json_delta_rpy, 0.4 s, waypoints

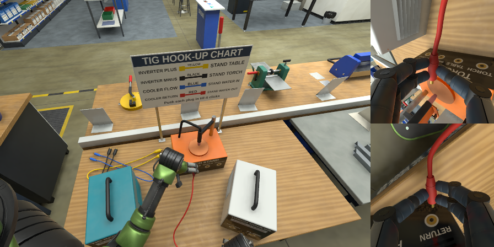R 241 -159 76, 21 24 -95, 12 96 27, 8, tips 0 -14 144, 12 12 146, -12 11 146. L 494 41 222, 34 -58 -74, 1 79 -62, 8, tips 0 14 145, 12 -12 145, -12 -10 146. Base. Camera 110 12 978, 66 11 -74, 17 -99 0

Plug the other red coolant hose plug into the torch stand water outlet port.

{"right": {"position": {"x": 0.0, "y": -3.0, "z": -5.8}, "rotation": {"roll": -1.0, "pitch": 0.0, "yaw": -0.5}, "grip": 0.00, "thumb": {"thumb_x": 0.0, "thumb_y": 30.4, "thumb_z": -18.5}, "index": {"index_x": 0.0, "index_y": -27.1, "index_z": -15.0}, "middle": {"middle_x": 0.0, "middle_y": -26.0, "middle_z": -14.0}}, "left": {"position": {"x": -0.8, "y": -1.6, "z": -2.1}, "rotation": {"roll": -0.1, "pitch": 0.3, "yaw": 0.5}, "grip": 0.00, "thumb": {"thumb_x": 0.0, "thumb_y": -22.0, "thumb_z": -10.0}, "index": {"index_x": 0.0, "index_y": 18.0, "index_z": -8.0}, "middle": {"middle_x": 0.0, "middle_y": 18.0, "middle_z": -9.0}}}
